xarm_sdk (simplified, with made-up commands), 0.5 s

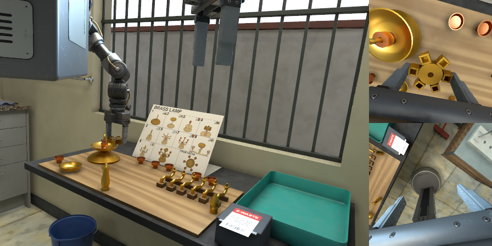R 350 -164 466, 0 0 -100, 0 -100 0, 110. L 210 572 142, 0 0 -100, 69 -72 0, 84. Camera 214 -570 437, 24 95 -18, 97 -23 8
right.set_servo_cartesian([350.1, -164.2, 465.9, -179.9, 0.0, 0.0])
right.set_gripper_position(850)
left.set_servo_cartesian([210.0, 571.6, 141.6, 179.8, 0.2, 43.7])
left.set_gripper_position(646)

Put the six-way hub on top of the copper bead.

right.set_servo_cartesian([350.0, -164.3, 465.9, -179.9, -0.1, 0.0])
left.set_servo_cartesian([159.3, 671.0, 179.8, 180.0, 0.1, 43.8])
left.set_gripper_position(569)
